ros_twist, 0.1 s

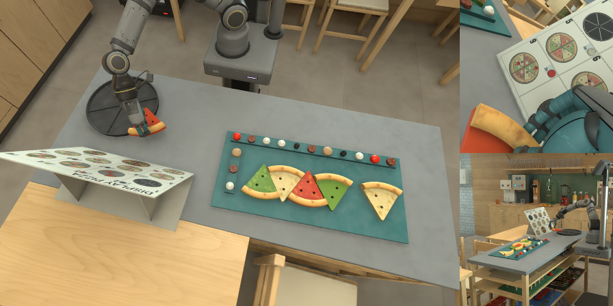R 559 -175 81, 6 4 -100, 88 47 7, 13, tips 14 24 105, 19 50 106, 4 50 105. Base. Camera 879 198 763, -40 -11 -91, -24 97 -1

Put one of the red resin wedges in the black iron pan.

twist: {linear: {x: 0.000, y: -0.004, z: -0.001}, angular: {x: 0.00, y: 0.00, z: 0.00}}
gripper: {position: 0.000}
thumb: {thumb_x: 0.000, thumb_y: 0.000, thumb_z: 0.000}
index: {index_x: 0.000, index_y: 0.000, index_z: 0.000}
middle: {middle_x: 0.000, middle_y: 0.000, middle_z: 0.000}
cmd_vel: {linear: {x: 0.000, y: -0.216}, angular: {z: 0.00}}
